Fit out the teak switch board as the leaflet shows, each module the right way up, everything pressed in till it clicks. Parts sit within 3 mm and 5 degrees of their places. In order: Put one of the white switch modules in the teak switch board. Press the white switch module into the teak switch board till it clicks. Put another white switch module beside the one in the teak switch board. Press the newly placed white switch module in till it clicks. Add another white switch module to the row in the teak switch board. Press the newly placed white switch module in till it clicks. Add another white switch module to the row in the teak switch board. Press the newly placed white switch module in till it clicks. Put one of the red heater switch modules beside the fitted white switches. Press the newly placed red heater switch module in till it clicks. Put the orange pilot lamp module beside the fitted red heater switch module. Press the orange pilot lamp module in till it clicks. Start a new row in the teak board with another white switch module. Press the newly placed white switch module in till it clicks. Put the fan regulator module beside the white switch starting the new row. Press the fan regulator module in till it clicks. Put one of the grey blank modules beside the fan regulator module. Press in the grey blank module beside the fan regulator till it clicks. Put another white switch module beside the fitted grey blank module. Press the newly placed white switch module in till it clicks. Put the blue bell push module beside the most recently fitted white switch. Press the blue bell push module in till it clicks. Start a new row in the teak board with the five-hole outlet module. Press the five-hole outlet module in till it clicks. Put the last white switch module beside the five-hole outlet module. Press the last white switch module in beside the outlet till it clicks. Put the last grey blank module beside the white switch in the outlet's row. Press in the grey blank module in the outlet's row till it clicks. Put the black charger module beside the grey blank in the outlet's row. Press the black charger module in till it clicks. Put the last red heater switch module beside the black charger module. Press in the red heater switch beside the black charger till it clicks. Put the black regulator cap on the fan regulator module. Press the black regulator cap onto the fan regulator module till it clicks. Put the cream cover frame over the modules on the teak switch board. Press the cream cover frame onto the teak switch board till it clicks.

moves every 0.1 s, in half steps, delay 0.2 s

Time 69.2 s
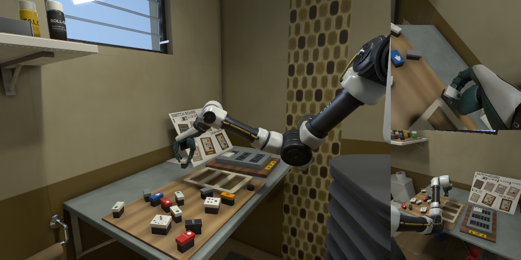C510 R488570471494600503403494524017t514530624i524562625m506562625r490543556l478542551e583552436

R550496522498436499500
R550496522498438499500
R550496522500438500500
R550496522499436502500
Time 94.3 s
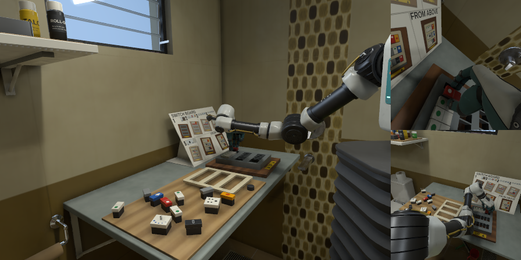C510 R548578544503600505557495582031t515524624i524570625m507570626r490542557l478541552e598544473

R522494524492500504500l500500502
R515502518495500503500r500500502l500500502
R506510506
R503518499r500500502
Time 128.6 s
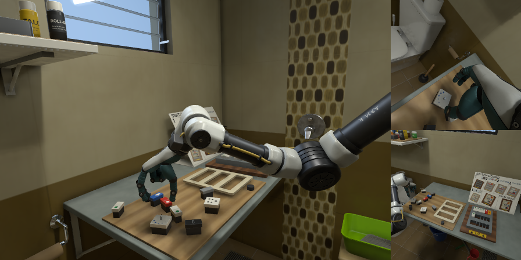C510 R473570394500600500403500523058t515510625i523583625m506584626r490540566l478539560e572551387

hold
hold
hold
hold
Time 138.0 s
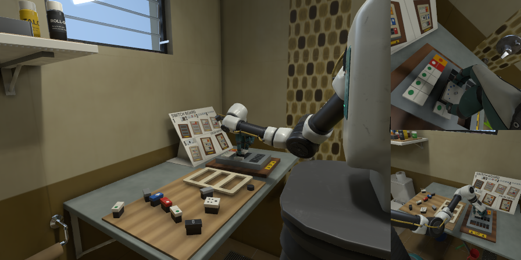C510 R555578522498600501555500584040t515518624i524573625m506574625r490543556l478542551e589546436

hold
R501496498
hold
R501500498498500499500
R501504498
R499506497500500500500
R499508497
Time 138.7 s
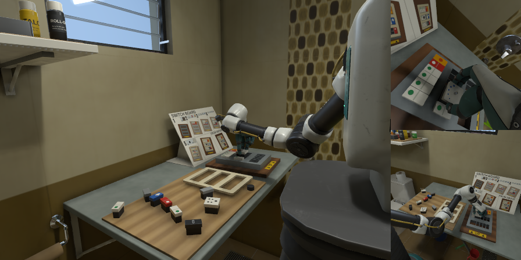C510 R555579522499600500555501584040t515518624i524573625m506574625r490543556l478542551e589546436

hold
R503500499
hold
hold
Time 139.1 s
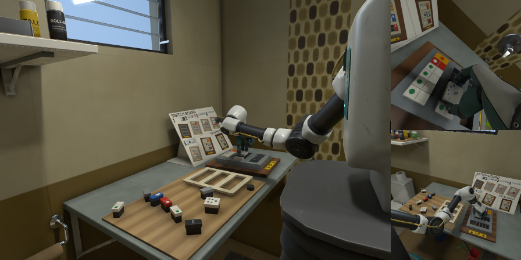C510 R555581522498600500555501584040t514518624i524573625m506574625r490543556l478542551e588546435

Rt501513498i499493499m500494499
Rt499500500i500500501m500499500
R501496496t500498500i500502500m500502500
Rt500496500i500504500m500504500
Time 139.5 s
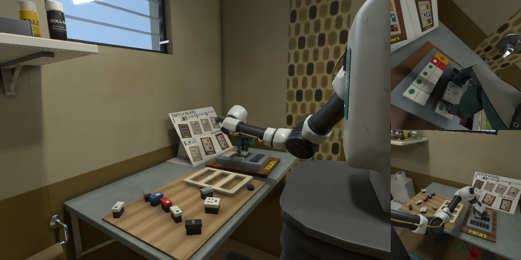C510 R555581522498600500555501584041t515517624i524574625m506574626r490543556l478542551e589546435

Rt500492500i500509500m500510500r500499502l500499501
Ri500508500r500498506l501498505
Rt500494500i500504500m500504500r500499504l500499503
Rl501498503
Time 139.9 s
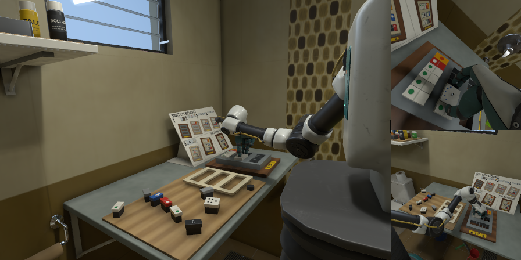C510 R555581522498600500555501584055t515511624i524581626m507582626r490542557l478541552e589546435

Rt500501500r500498503l501498503
Rt500502500m500500499r500498504
R501484498
R501466498t500502500r500500502l500500501
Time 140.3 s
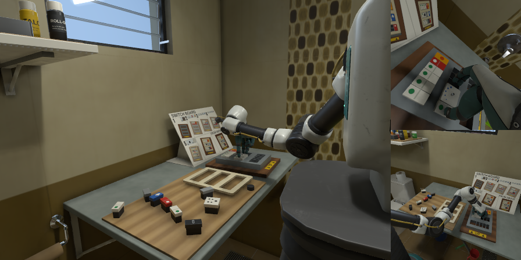C510 R555581522499600500555501584060t515508624i524583626m507583626r490540562l479538557e589546435

R495458488l500500501
R483470469501500498500r500501501
R478488464499500497500r500501501l500501501
R481498469r500501501
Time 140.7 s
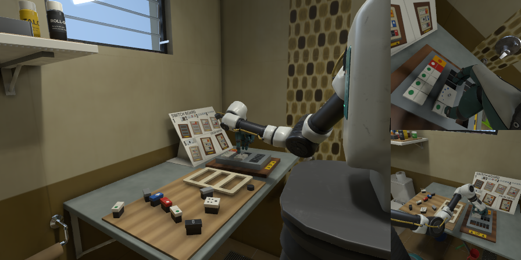C510 R554575520499600501555500584058t515510624i524583626m506584625r490539565l479538558e589546436

R489506482
R497516491
R501522496
R501524498
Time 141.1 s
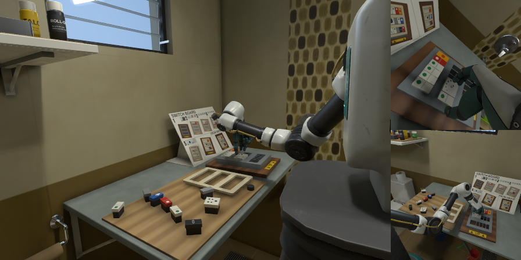C510 R551576516500600500555500584058t515510624i524583626m506584625r490540566l478539559e587548434

R501524498
R501524496
R501526496i500501500
R499532496
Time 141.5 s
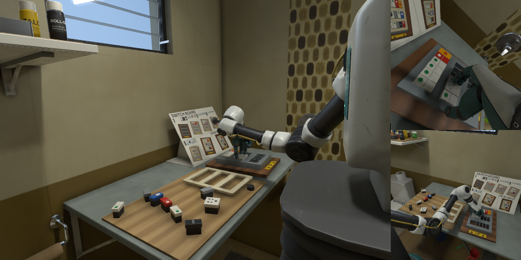C510 R551580516500600501555499584057t515510624i524582625m506583625r490540566l478539559e587549432

R499534496m500501501
Rm500501502
Ri501503501m500502502
hold
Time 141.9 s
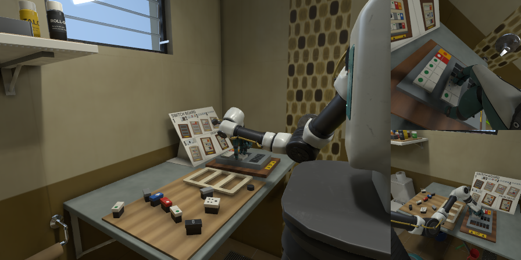C510 R551581516500600504555497583056t515510624i523582625m506582624r490540566l478539559e587549432

hold
R500510494i501505501m500504503
R498484493
R494452492491496501500
R484424484496488501500i500499500
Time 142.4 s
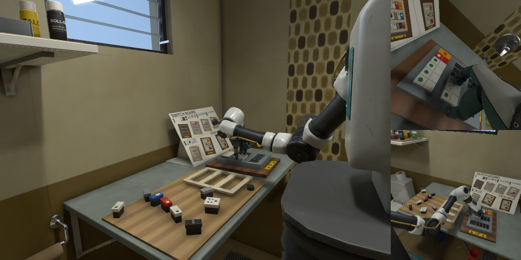C510 R551581516500600503555497584058t515510624i524584626m507583625r490540566l478539559e587549432

R459432464499470502500m500499499
R434462443500452500500i499498499m500498498
R421488432500442500500
R417496433502438501500
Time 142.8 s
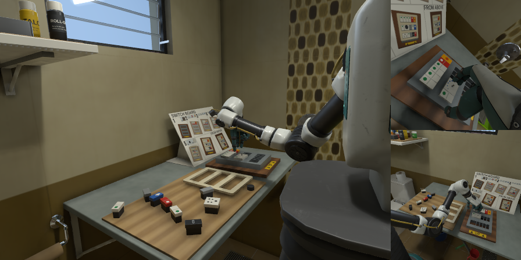C510 R546570512500600500543500590059t515510624i524584626m506584626r490540566l478539559e587548433

R418498436502438501500
R417498433500438500500
R417496433500438500500
R418496434501438503500
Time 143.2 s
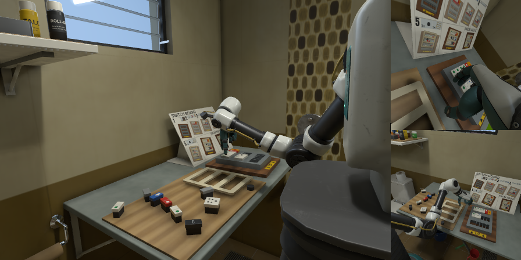C510 R529570499500600502502498600058t515510624i523583625m506583625r490540566l478539559e585554426

R418498434501438503500
R417498433499438502500
R417496433500438500500
R418496434502438501500
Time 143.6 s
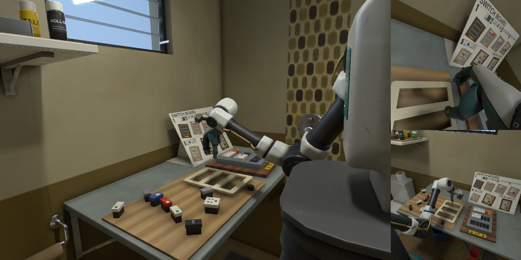C510 R513570486499600502460498591058t515510624i523583625m506583625r490540566l478539559e579558418

R417496433501436503500
R418496434499438502500
R418496434499438502500
R418498434499438502500
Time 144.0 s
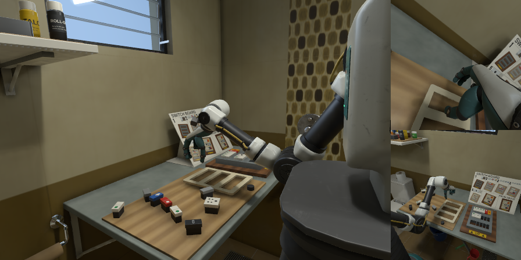C510 R496570473498600502425498566058t515510624i523583625m506583625r490540566l478539559e570559412

R418496434501438503500
R418496434501438503500
R418496434499438502500
R418496434499438502500
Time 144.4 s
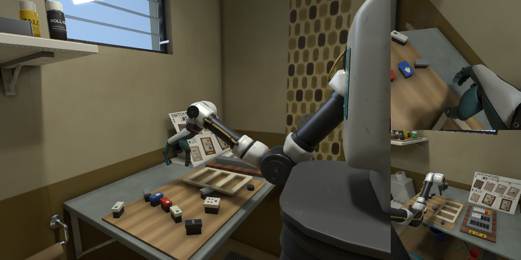C510 R477570458497600501403497523058t515510624i523583625m506583625r490540566l478539559e556555407

R420496436499440502500
R422496437499442502500
R437494448499452502500
R454494460501464503500
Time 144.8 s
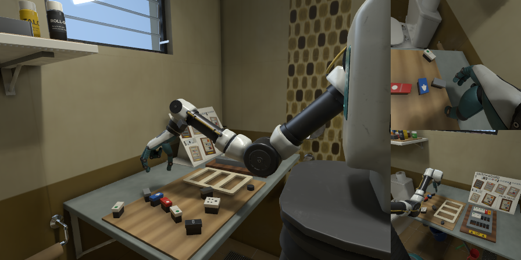C510 R463570447497600499401496486058t515510624i523583625m506583625r490540566l478539559e547549406

R478496478501480503500
R493496489
hold
hold
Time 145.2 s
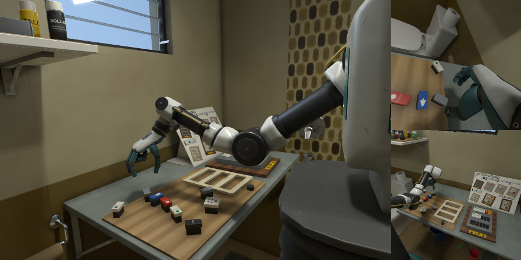C510 R454570440496600499407496465058t515510624i523583625m506583625r490540566l478539559e539541405

hold
R501530498t500505500i500495500m500495500
R500562500
R501574498t500505500i500495500m500495500
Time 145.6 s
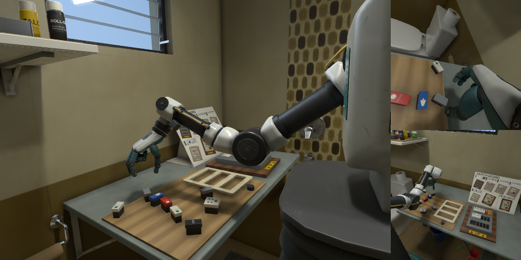C510 R454571440495600499407495465056t515511624i523582625m506582625r490540566l478539559e539541405

R501558498500500500500t501500500i501500500m500499500
R501540498t501510499i500495500m500495499r500500499
R501526498t500502500i500498500m500498500r500500501
R501518498t500512499i499493500m500494499r500500499l500500499
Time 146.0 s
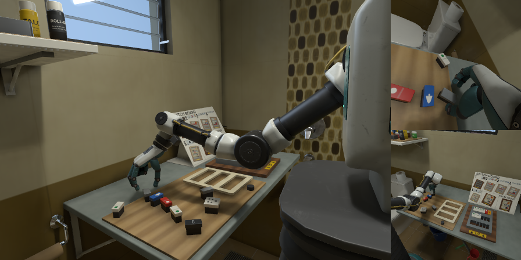C510 R454584441496600498406496465045t515517624i524578625m506577625r490540566l478539559e540543405

R501514496t499497500i500501500m500501500r500500501l501500500
R501508496i500501500
Rm500503501l500500501
hold
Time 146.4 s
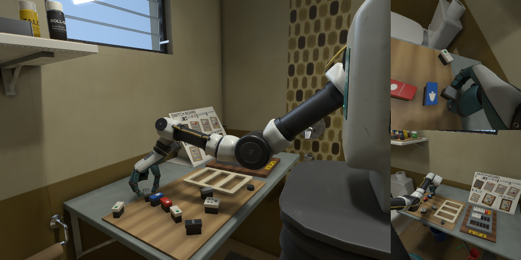C510 R454588441496600498407496465038t515521624i523575625m506574625r490540566l479539559e541543405

hold
Rt501512500i500489500m500488500
hold
Rt500511500i500488500m500487500
Rt500508500i500495500m500494500
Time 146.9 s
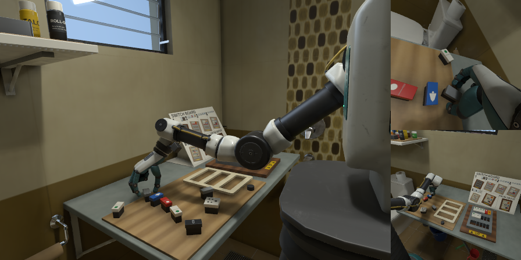C510 R454588441496600498406496465038t515520624i523573625m506573626r490540566l478539560e541544404

Rt500497500m500499500
Rt501506498i500497499m500496498r500500499l501500499
Rt501514495i499493497m500493496r500500497l501500497
Rt502521493i499491497m500490496
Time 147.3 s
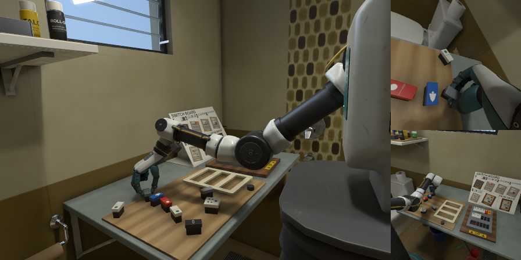C510 R454588441496600498406496465021t515527625i524563626m506563626r490540566l478539560e541544404

Rr500500497l501500497
Rt502520494i498491497m499490496r500500497
Ri498490497l500500498
Rr500500497l500500498
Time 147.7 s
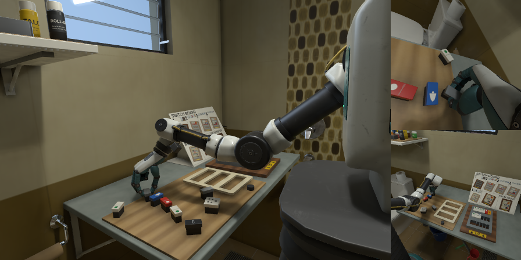C510 R454588441496600498406496465017t516530623i524563625m507563625r490540563l479539557e541544404

hold
Rr499500497l500501498
hold
hold
R501484498r500501498l500501498
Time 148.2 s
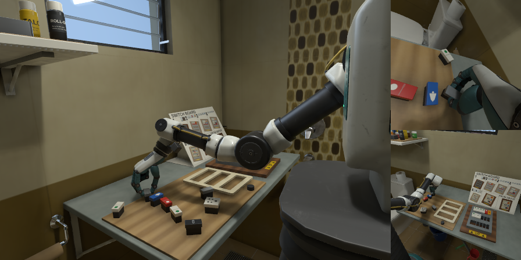C510 R454588441496600498406496465017t516530624i523563625m506562625r490540559l479540553e541544404

R501460498
R503432499
R506410502500504500500t501519494r500502499l500501500
R526416517500516500500
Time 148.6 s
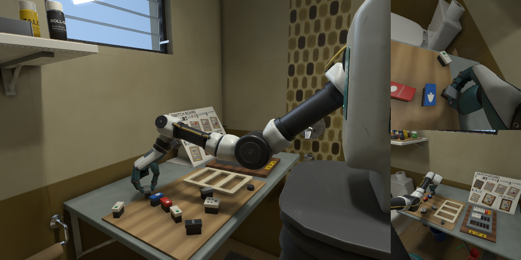C510 R454583441496600498406495465017t516530624i523563625m506562625r490541557l478541551e540543405

R555442543500536500500
R581476562500552500500
R592492574500562500500
R592496574498562499500
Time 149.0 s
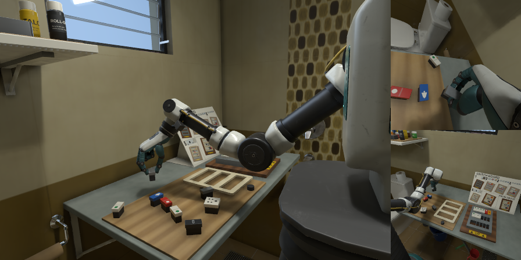C510 R461570446495600499402495480017t515530624i523563625m506562625r490543556l478542551e543545406

R592498572499562497500
R590498571501562498500
R592498572501564498500
R590496571500562500500
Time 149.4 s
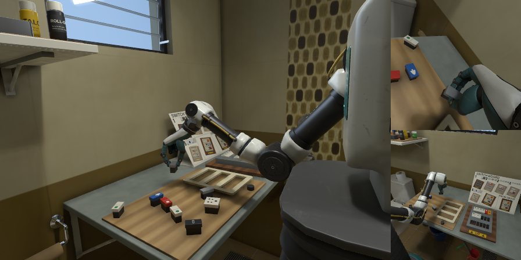C510 R480570462495600500403496523017t515530624i523562625m506562625r490543556l478542551e558554410

R592496574500562500500
R592498574501562498500
R590496573501562498500
R590496571501562498500
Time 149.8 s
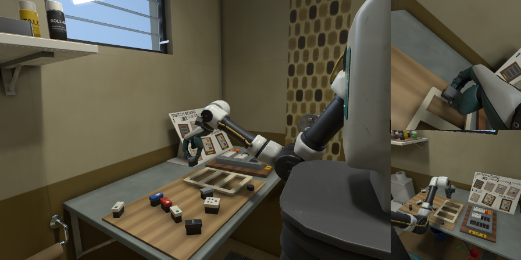C510 R498570477496600502422495562017t515530624i523562625m506562625r490543556l478542551e572558415

R590496571502562501500
R592498572500564500500
R590496573500564500500
R590496573501564498500
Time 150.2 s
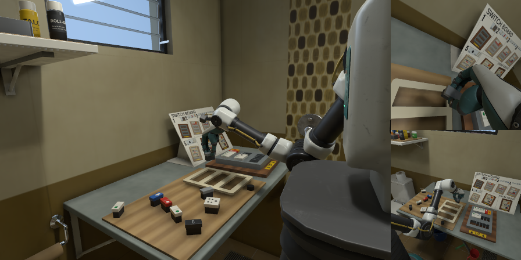C510 R516570492497600504455495589017t515530624i523562625m506562625r490543556l478542551e584557422

R590496571501562498500
R590496571501562498500
R592496574503562499500
R590496573501562498500
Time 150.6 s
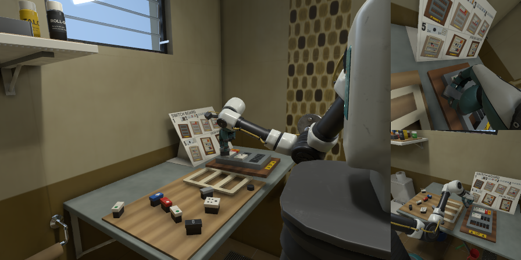C510 R536570510499600504503496600017t515530624i523562625m506562625r490543556l478542551e591551431

R592494574500562500500
R582494564500556500500
R566496551503546499500
R541496530503530499500
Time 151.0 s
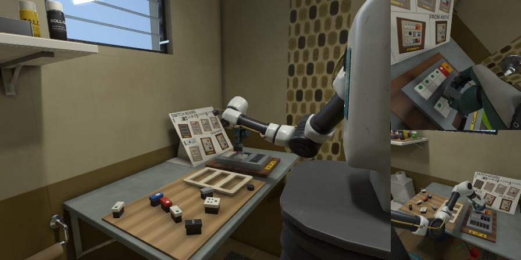C510 R554570525501600504543496590017t515530624i523562625m506562625r490543556l478542551e591544438

hold
R504496499
hold
hold
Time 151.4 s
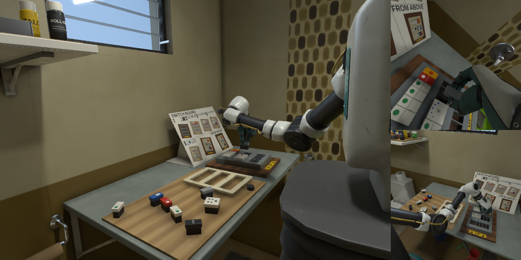C510 R560570529502600504555496583017t515530624i523562625m506562625r490543556l478542551e589541440

R501516498
R501534498
R501538498
R501526498
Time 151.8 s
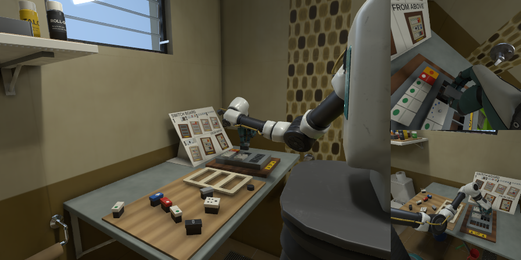C510 R560574529502600504555495584017t515530624i523562625m506562625r490543556l478542551e588542439

R501514496
hold
hold
hold
